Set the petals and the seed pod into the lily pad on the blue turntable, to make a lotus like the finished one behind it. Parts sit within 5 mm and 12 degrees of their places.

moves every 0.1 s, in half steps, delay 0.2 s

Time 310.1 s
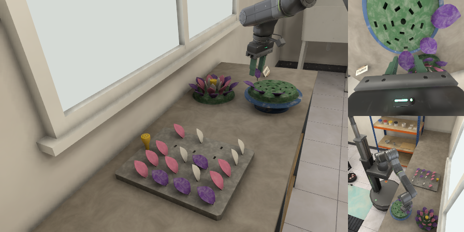C529 R575605513493599508421500439042e591506425

hold
hold
R499498496
hold
R499496496
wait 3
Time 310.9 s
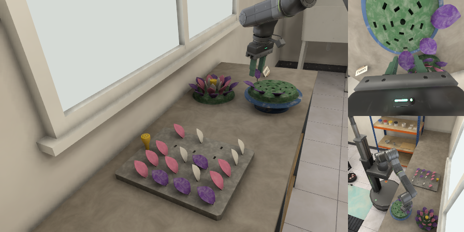C529 R575605513493599508421500439042e591505425

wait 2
R502500498
R502506498
R502508498
R502508498
R502508498
R500510498
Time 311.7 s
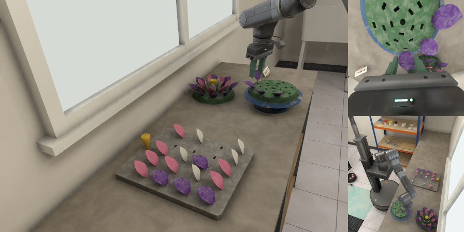C529 R575606513493599508421500439042e591506425

R500510498
R500508498
R502506498
R502506498
R502506498
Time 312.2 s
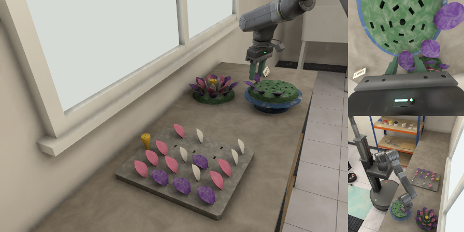C529 R575609513493599508421500439042e590507426

hold
hold
R500498498500500500510
R500498498500500500505
hold
hold
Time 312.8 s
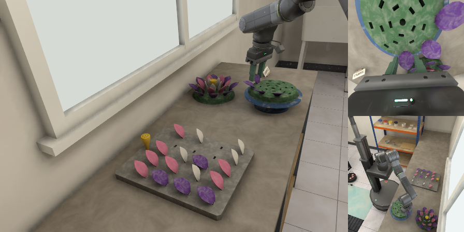C529 R575610513493599508421500439045e590508427

hold
hold
R502494498
R502482498
R498466492
R489444478
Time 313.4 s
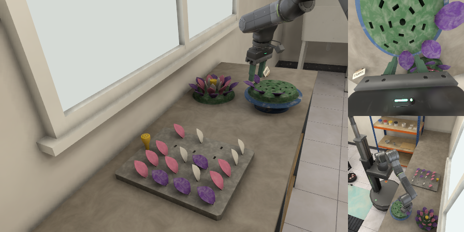C529 R575610513493599508421500439047e590508427

R475432456500498500500
R456448425500494498500
R441474400500492498500
R432490389498490498500
R434496389496490499500
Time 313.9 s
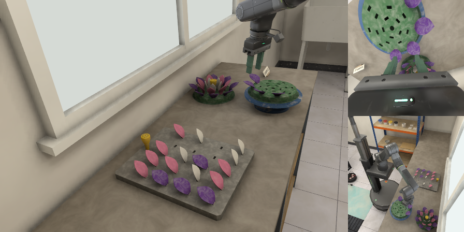C529 R567597501494600508423500437047e589498417

R434498389496490499500
R434498389498488498500
R434498389497488496500
R434498389497490496500
R434498389498490498500
